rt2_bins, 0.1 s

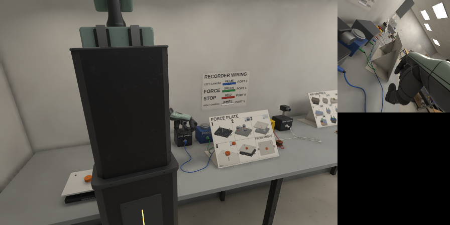R 244 -341 1005, -24 -22 -95, -19 -95 26, 21, tips 22 28 129, 22 84 130, 8 53 89, -13 49 80. Base. Camera -604 28 1480, 90 -27 -34, -30 -95 -3

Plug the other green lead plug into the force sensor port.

0 128 128 129 127 128 128 207 128 128 128 128 128 128 128 128 128 128 128 128 128 128 128
